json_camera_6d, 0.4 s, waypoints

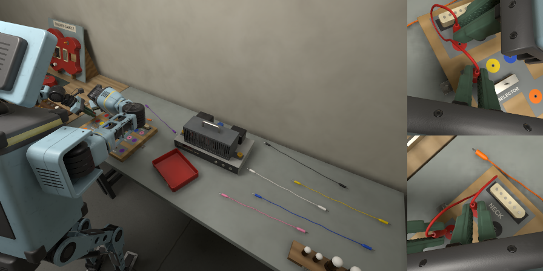R -610 -162 1292, -27 24 93, 89 -32 34, 9. L -659 -127 1262, 56 45 70, 32 66 -68, 9. Base. Camera 864, -1 -72 -70
{"right": {"position": [-0.610, -0.162, 1.292], "rotation": [-0.375, -0.919, 0.122, 0.886, -0.316, 0.340], "gripper": 0.009}, "left": {"position": [-0.659, -0.127, 1.262], "rotation": [0.768, -0.600, -0.224, 0.317, 0.660, -0.681], "gripper": 0.009}, "base": [0.000, 0.000, 0.000]}

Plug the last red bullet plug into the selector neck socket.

{"right": {"position": [-0.609, -0.157, 1.295], "rotation": [-0.375, -0.919, 0.122, 0.886, -0.316, 0.340], "gripper": 0.000}, "left": {"position": [-0.658, -0.123, 1.264], "rotation": [0.757, -0.608, -0.237, 0.317, 0.661, -0.680], "gripper": 0.000}, "base": [0.000, 0.000, 0.000]}
